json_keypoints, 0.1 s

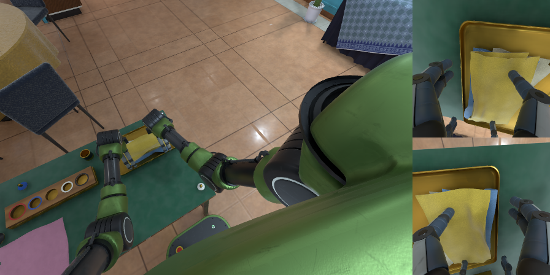R 604 -88 49, -17 0 -98, -98 0 17, 99, tips 0 -58 146, 12 58 147, -12 57 146. L 612 94 49, -17 0 -99, 99 0 -17, 100, tips 0 59 146, 12 -58 147, -12 -58 147. Base. Head -32 60. Camera 92 -35 902, 42 -27 -87, -53 -85 0
{"right": {"points": [624.8, -87.8, 167.0, 662.3, -88.2, 38.4, 545.3, -88.4, 59.2], "thumb": [0.0, -58.4, 145.8], "index": [11.5, 57.6, 146.7], "middle": [-11.5, 57.4, 146.5]}, "left": {"points": [632.2, 93.4, 167.5, 670.6, 93.4, 39.0, 552.7, 93.8, 59.5], "thumb": [0.0, 58.8, 145.7], "index": [11.5, -58.0, 146.5], "middle": [-11.5, -58.0, 147.0]}, "base": [0.0, 0.0, 0.000], "head": [-0.559, 1.047]}

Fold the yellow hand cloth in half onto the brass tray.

{"right": {"points": [619.8, -87.8, 163.2, 657.7, -88.1, 34.6, 540.1, -88.2, 55.4], "thumb": [0.0, -58.2, 145.6], "index": [11.5, 58.0, 146.7], "middle": [-11.5, 57.1, 146.3]}, "left": {"points": [630.4, 92.8, 164.5, 669.2, 92.7, 36.0, 551.0, 93.2, 56.4], "thumb": [0.0, 59.0, 145.6], "index": [11.5, -57.8, 146.2], "middle": [-11.5, -58.4, 147.1]}, "head": [-0.557, 1.047]}
